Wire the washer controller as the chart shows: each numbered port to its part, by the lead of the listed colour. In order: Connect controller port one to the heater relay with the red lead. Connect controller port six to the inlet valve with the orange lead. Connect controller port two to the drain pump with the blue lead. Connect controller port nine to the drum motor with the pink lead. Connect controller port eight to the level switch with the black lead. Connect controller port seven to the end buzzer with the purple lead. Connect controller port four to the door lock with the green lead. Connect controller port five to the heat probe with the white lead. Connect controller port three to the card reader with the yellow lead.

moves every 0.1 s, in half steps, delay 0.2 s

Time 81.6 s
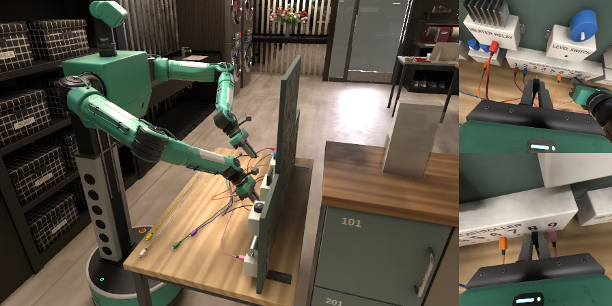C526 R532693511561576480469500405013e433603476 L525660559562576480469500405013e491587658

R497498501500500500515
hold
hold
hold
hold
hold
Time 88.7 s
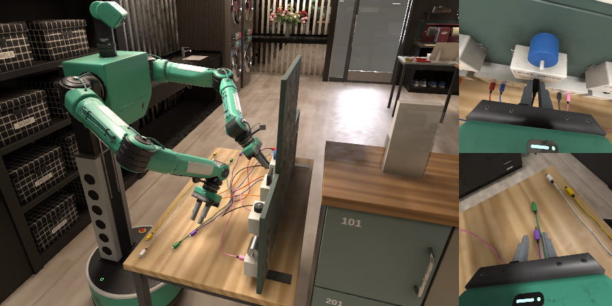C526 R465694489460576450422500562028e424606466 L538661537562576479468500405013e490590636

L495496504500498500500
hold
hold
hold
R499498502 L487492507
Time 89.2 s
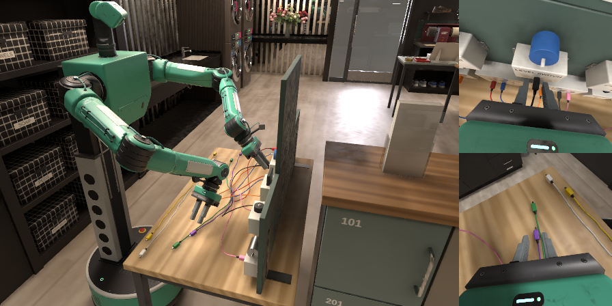C526 R465694489460576450422500562028e424606466 L537661537561576480469500405028e490590636

L466478513
L441468525500498500500
L419468536500494500500e505482528
L408478548500488500500e504486530
L406490556500482500500e503494524
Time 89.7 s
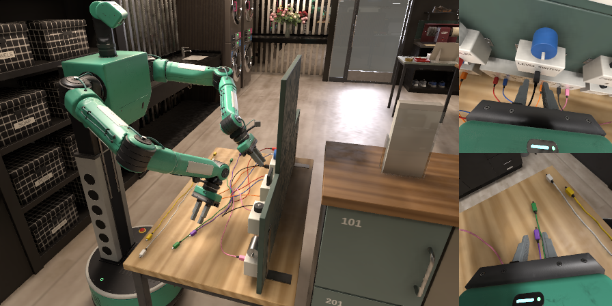C526 R465694489460576450422500562028e424606466 L529657541562576480470500405028e491586642

L413502568500474500500e501508523
L428510582500468500500e500514525
L451518594500464500500e500518534
L478524599502464501500e499522547
L498530604502462501500e497524551
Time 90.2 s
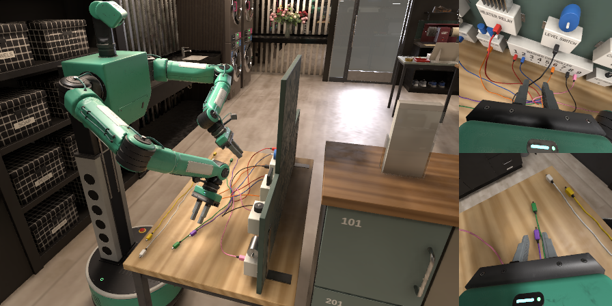C526 R465694489460576450422500562028e424606466 L507656558565576493491499400028e491587650

L507530604500460500500e495526552
L510530603500460500500e494520553
L510530603500462500500e492518557
L511528602500462500500e489520558
L511530602502462501500e488518555
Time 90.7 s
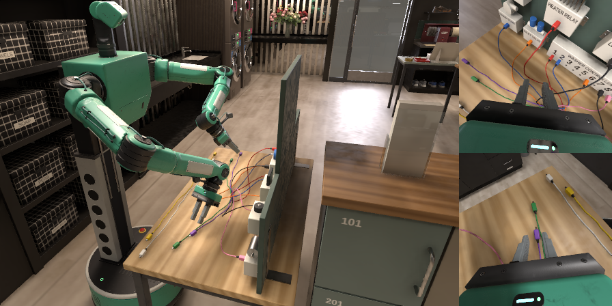C526 R465694489460576450422500562028e424606466 L508664585563576516526499403028e489593665

L511528602502462501500
L509528601500462500500
L507528600500462500500e482516554
L507528600500462500500e482508554
L508528598500464500500e480508553
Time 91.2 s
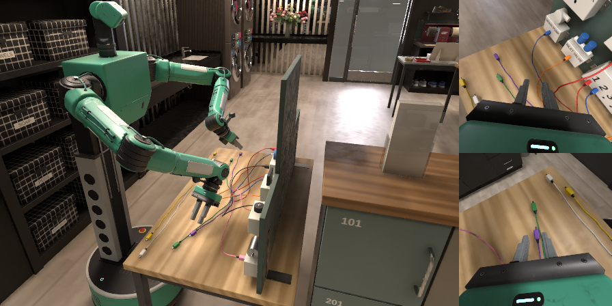C526 R465694489460576450422500562028e424606466 L511672612553577537558500418028e485598681

L508528598500464500500e478514549
L506528597500462500500e477514547
L506528597500462500500e477508547
L505536591500464500500e479514534
L500552575500464500500e484520521
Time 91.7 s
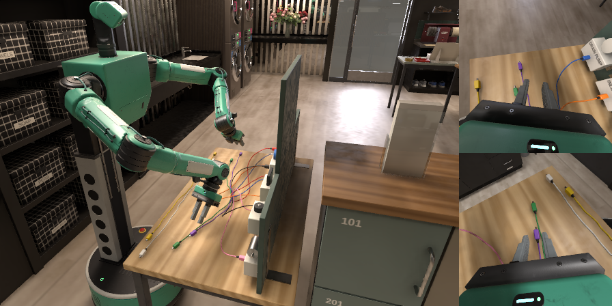C526 R465694489460576450422500562028e424606466 L513680638536577553582500443028e479600695

L494558556501466498500
L492554535501474498500
L492542519500482500500
L494520506
hold
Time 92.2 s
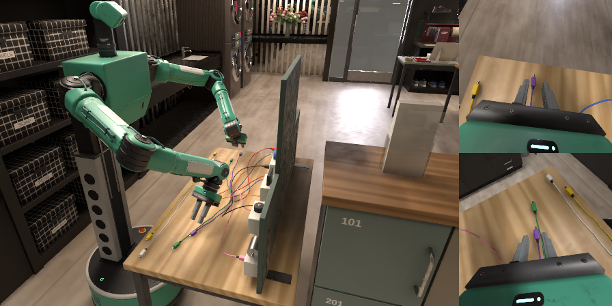C526 R465694489460576449422500562028e424606466 L513694654520577561595500469028e475607698

hold
hold
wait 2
L501496498
L502496496
hold
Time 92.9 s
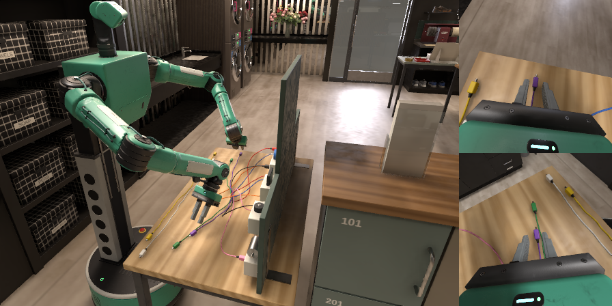C526 R465694489460576449422500562028e424606466 L513696655518577561596500471028e475607697

hold
hold
R494512494 L499514506
R490526490 L501530514
R486536488 L502538517501500498500
